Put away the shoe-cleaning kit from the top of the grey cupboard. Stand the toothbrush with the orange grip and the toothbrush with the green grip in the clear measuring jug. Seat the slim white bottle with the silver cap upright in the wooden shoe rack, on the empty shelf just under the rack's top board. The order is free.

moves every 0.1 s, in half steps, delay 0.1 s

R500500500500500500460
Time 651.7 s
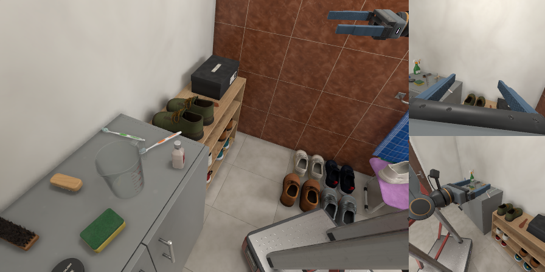C545 R606559441403507521522501598128e662463374

R489506496501498497460
R471518488503494492460
R447530479506490484500
R430542474508486479460
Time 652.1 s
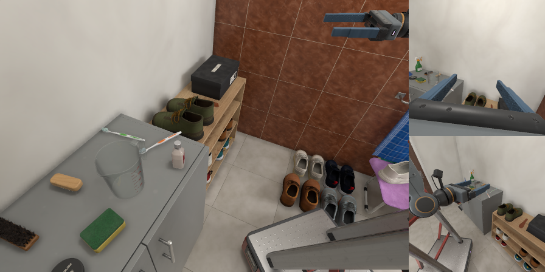C545 R601562440402511519519498598109e661463374

R419550468509484475460
R416554466510484472466
R415554465510484474500
R416554466510484474500
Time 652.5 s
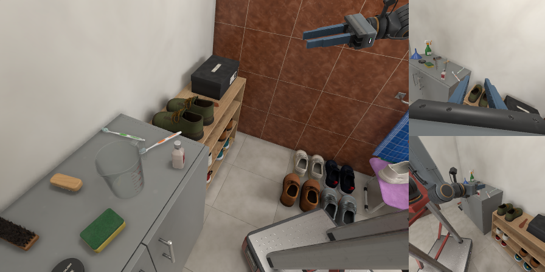C545 R581575432405530507503487599046e650462373

R416554466510484472500
R416554466510484472500
R417554468510484474500
R417552468510484474500
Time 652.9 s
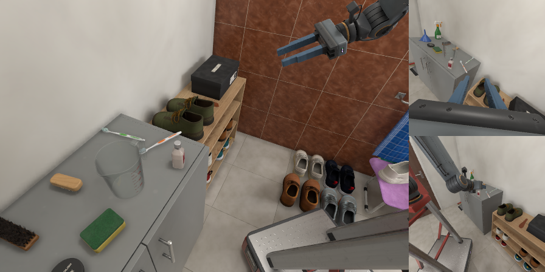C545 R562587424413549499487481597046e639463372

R419552468510484472500
R417554468510482472500
R417554468510482474500
R419552469510484474500
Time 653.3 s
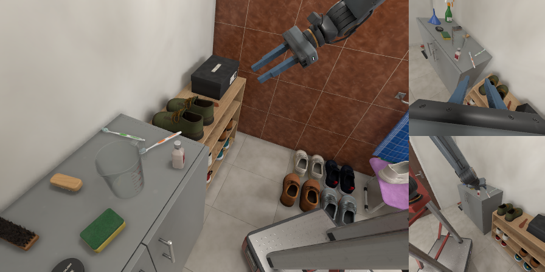C545 R545597418424564492472478594046e630464371

R421550469510484474500
R419552469510484474500
R419552469510484474500
R419550469510484474500
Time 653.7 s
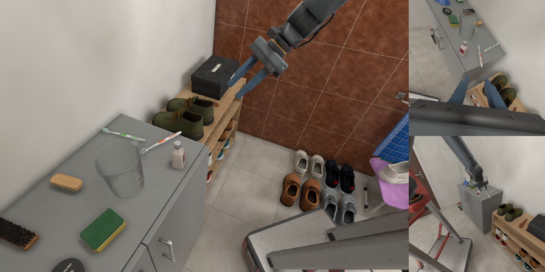C545 R527609412440579489456478587046e616469371

R420550471511484476500
R420550471511484476500
R420550471510484474500
R418548472510484474500
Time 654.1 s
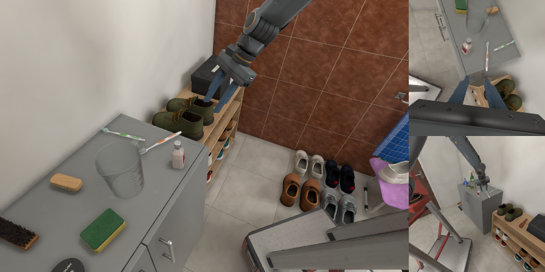C545 R509621405458590490441482579046e598477370

R420548471511484476500
R420550471511482476500
R421550473510482474500
R421550473510484474500
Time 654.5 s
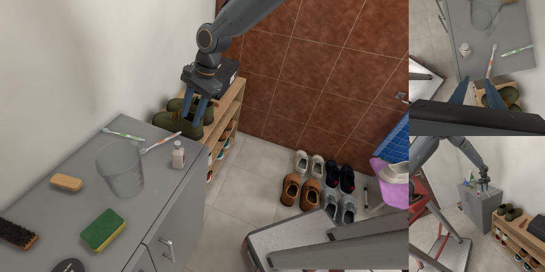C545 R490632399479597493428489569046e580492368

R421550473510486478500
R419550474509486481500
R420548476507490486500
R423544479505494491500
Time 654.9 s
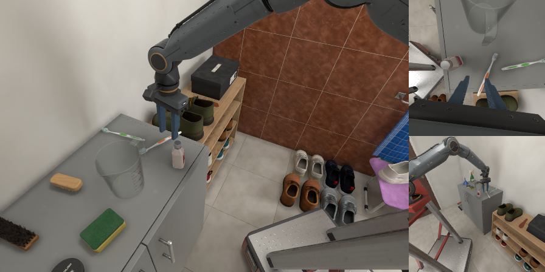C545 R471644392498600499420499560046e559521362

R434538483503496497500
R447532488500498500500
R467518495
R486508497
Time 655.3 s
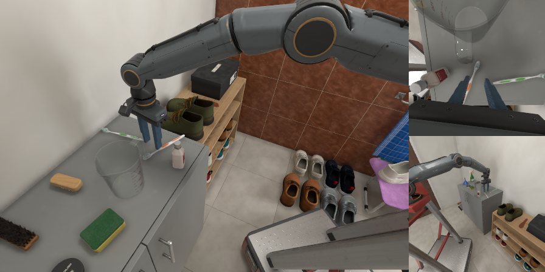C545 R460651390501600500419501558046e553539360

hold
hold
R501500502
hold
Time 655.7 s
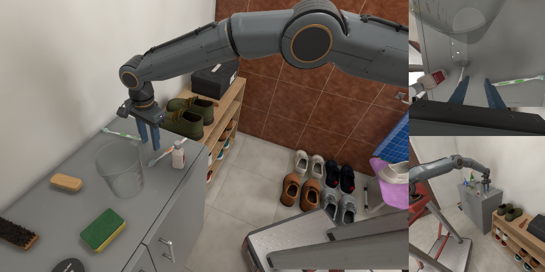C545 R459651390500600500419500558046e552541360

hold
hold
R509500490500504500494
R519502479502508499500
R529502470502512499500
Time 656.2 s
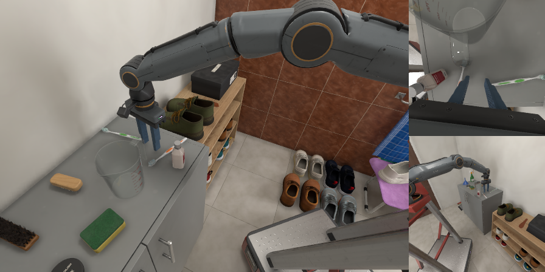C545 R460651389500600500419500559046e553539360

R534504468500514500500
R531502471500510500500
R524502474
R513500486
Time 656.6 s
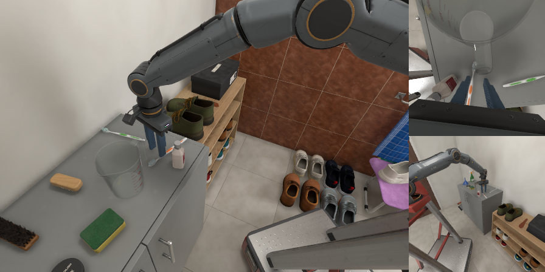C545 R466652382500600501425500566040e554529357

hold
hold
R500500500
hold
R500504500
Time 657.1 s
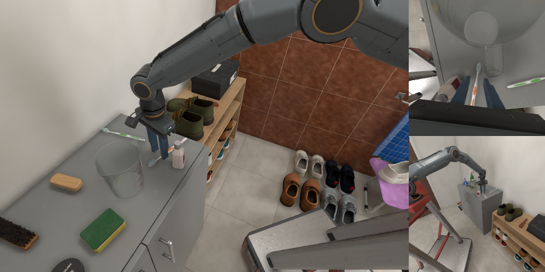C545 R468652380500600500425500566040e555527356

R500508500500502500500
R500510500
R500508500
R500510500498500501500
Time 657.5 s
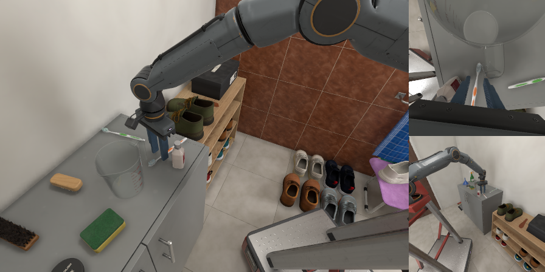C545 R468654380500600500426500567040e555528356

R500510500498502501500
R501510502
R500508500
R500508500
